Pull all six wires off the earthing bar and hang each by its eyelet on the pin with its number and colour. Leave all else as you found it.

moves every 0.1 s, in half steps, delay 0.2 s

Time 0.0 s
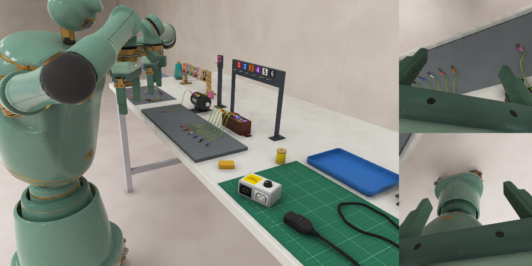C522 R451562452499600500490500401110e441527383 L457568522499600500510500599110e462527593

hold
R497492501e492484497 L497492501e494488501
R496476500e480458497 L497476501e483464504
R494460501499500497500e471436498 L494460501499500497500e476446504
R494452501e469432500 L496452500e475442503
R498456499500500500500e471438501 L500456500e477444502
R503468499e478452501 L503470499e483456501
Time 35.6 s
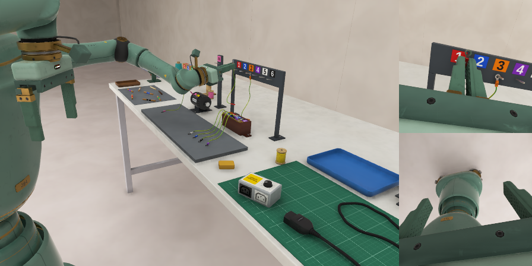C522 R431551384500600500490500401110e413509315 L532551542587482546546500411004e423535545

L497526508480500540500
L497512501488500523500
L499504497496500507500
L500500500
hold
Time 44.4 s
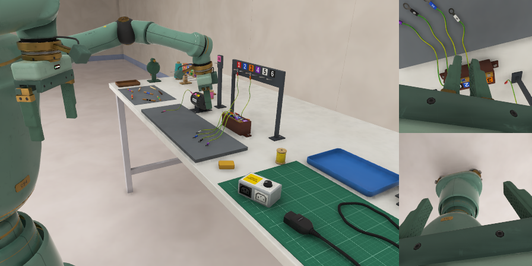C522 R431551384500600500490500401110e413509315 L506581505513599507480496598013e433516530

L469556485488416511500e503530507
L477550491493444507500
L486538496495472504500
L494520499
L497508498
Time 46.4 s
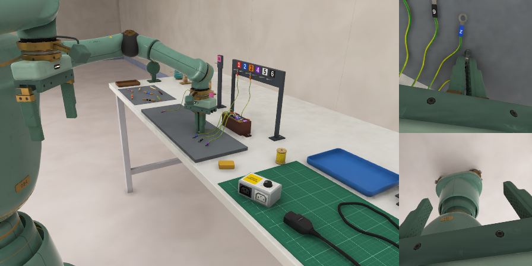C522 R430550384500600500490500401110e413509315 L500602502500600501420500560004e436527530

L499496502500502500500
L500484500501508498500
L504466500502516497500
L509438501505536491500
L514412504509558489500
L518392509514582490500
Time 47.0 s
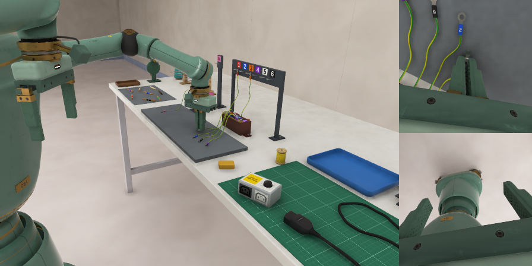C522 R431551384500600500490500401110e413509315 L500598502502600502426501567004e435524531

L522386514518598490500
L526390519525606490500
L531398526531606488500e492476502
L548408544538602488500e495482497
L564418561544598485500e500494496
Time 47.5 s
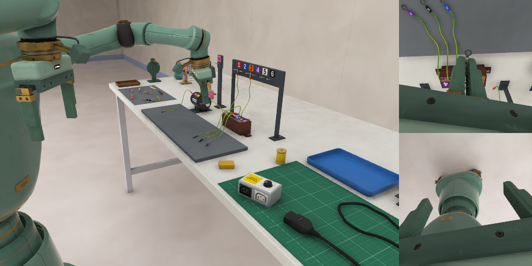C522 R430551384500600500490500401110e413509315 L506570505518598509499491600004e432517533

L574432560552598485500e503504495
L573446550559596485500e505506496
L565460531568594486500e502510501
L557470514575590485500e496514510
L547476503583584488500e495516511
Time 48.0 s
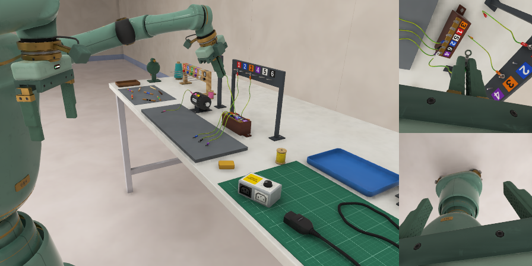C522 R430551384500600500490500401110e413509315 L523552519544587524570450552004e433517531

L541484495590576488500e495514511
L540488485598566486500
L538490477603556482500
L540492470608544478500
L541496469610532474500
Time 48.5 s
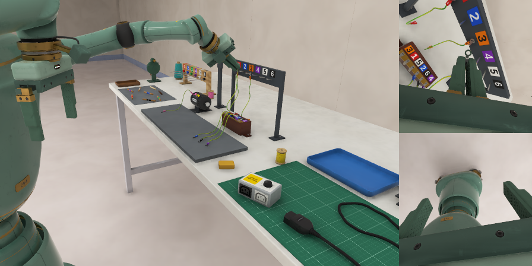C522 R431551384500600500490500401110e413509315 L535547518574553541567443452004e433521533

L538500465600520472500e531526461
L534502467584510470500e535528451
L531508472559502469500
L528522477536500473500
L520534482515500488500
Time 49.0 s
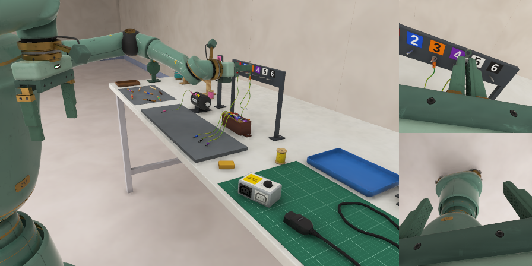C522 R430551384500600500490500401110e413509315 L546546511588494546546495411004e441529523

L511538486500500504500
L507538493485500528500
L504534498478500543500
L499520497483502532500
L498506499492502514500
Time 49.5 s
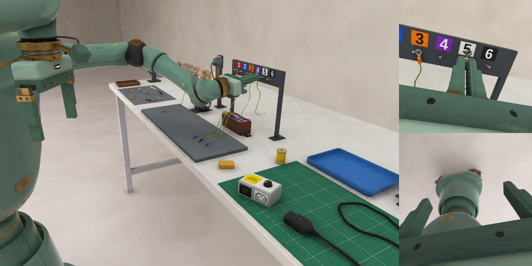C522 R431551384500600500490500401110e413509315 L550554508588496546547500411004e443531518

L500500500498500503500
hold
L498498499
L500500500
L503504502
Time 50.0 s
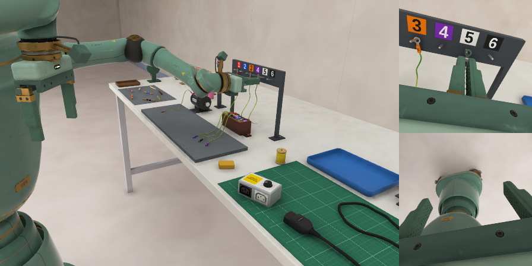C522 R431551384500600500490500401110e413509315 L550556508589507546546500411004e443530518

L507506504
L509504505
L510504506
L511502509
L514504508
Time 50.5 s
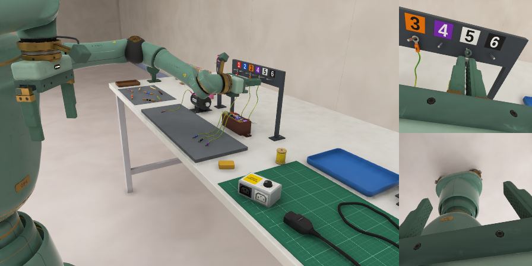C522 R431551384500600500490500401110e413509315 L552557508589507546546500411004e444531517

L515504509
L513502506
L505500503
hold
hold
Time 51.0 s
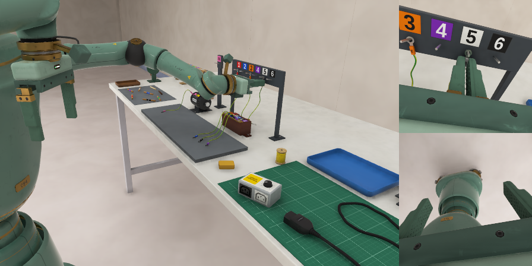C522 R431551384500600500490500401110e413509315 L556559510589507546546500411004e445533514

hold
hold
L500498500500500500513
hold
hold
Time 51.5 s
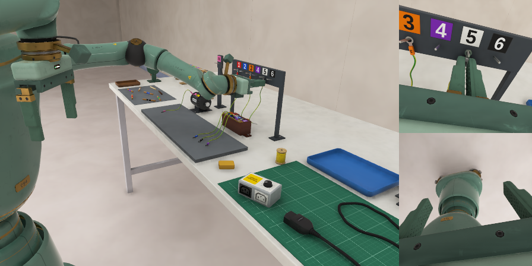C522 R430551384500600500490500401110e413509315 L556559510589507546546500411004e445533514

L497498501
L491498499
L476500492499500506500
L455506486493500515494e484474533
L428520484485500528500e475466548
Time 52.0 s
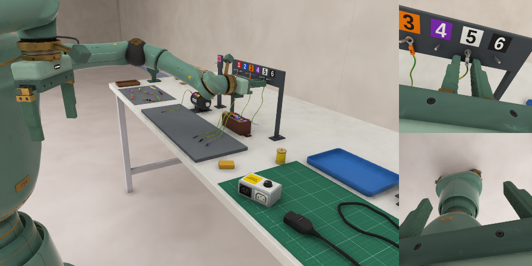C522 R431551384500600500490500401110e413509315 L555559510588508546546500411017e444532516

L412540486478498543500e469468554
L408554490471498555500e468474551
L410566494469500561500e471478543
L416574499468500563500
L428574502470500559500
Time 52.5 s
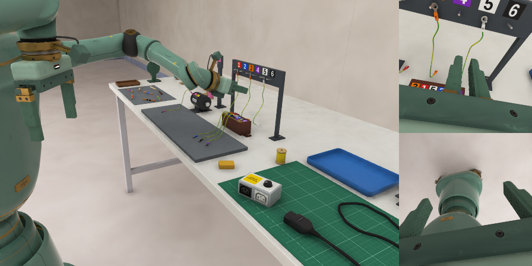C522 R430551384500600500490500401110e413509315 L535568507579545541546500411011e436525529

L456558503479500541500
L483538504489500521500
L496518502495500509500
hold
hold
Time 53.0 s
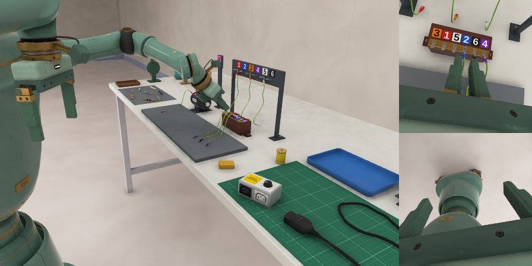C522 R431551384500600500490500401110e413509315 L523583507558576530546500411011e434526532

L509512505
L519526512500498500500
L522532514
L519526512500500500500
L513516506
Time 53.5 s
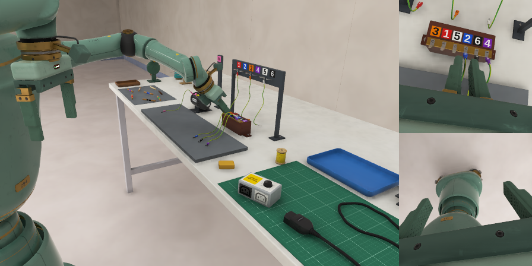C522 R431551384500600500490500401110e413509315 L525587509557577530547500411011e436528531

L507512504
L503506502
hold
hold
L500500500500500500489
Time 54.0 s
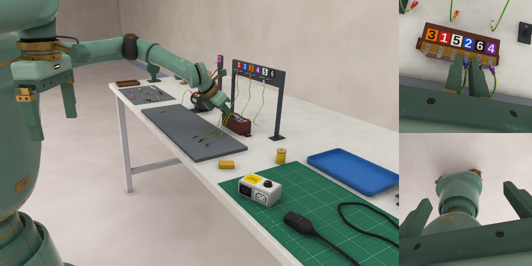C522 R430551384500600500490500401110e413509315 L528590510557577530546500411011e437530529

hold
L500500500
hold
L500498500
L497494498
L493488496
L490484494
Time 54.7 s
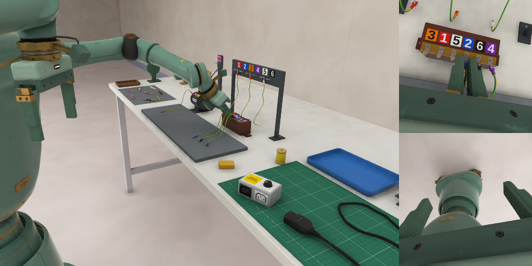C522 R430551384500600500490500401110e413509315 L528590510557577530546500411006e437530530

L484478492
L480474490
L485472491
L505484503
L527496514
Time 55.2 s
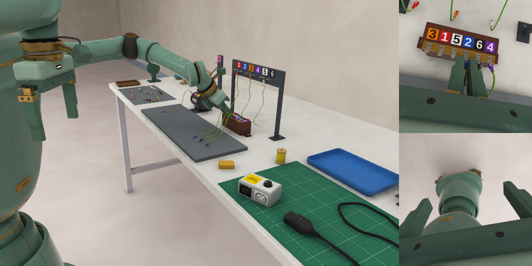C522 R430550384500600500490500401110e412509315 L526587509557576530546500411006e435528531

L538506521
L538514521
L532522517
L521526511
L510516506
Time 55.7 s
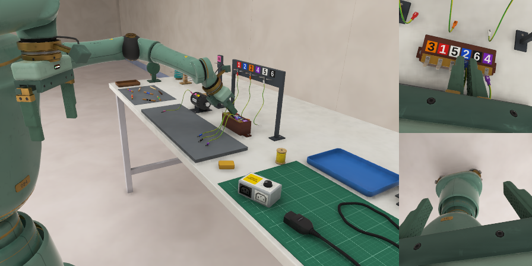C522 R430551384500600500490500401110e413509315 L534589513556577530546500411006e439531526

hold
hold
hold
L500498500500500500510
L500498500500500500507
